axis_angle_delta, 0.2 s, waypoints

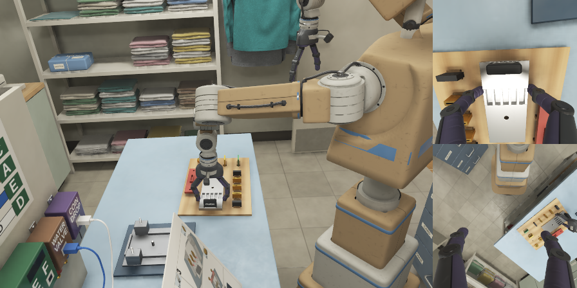R 343 -50 393, 0 0 -100, 0 100 0, 126, tips 0 -74 146, 0 74 147. L 421 340 24, 0 0 -100, 71 71 0, 75, tips 0 47 146, 0 -45 146. Base. Camera -311 919 780, 66 -56 -50, -67 -74 -5

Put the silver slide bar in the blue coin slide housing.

right position: 0.0 0.0 0.0; rotation: 0.73 -0.68 -0.04 0.1
left position: -0.2 -0.3 -0.1; rotation: 0.73 -0.68 0.07 0.2; gripper: 6.0; thumb: 0.0 -1.4 -0.1; index: 0.0 2.3 -0.2
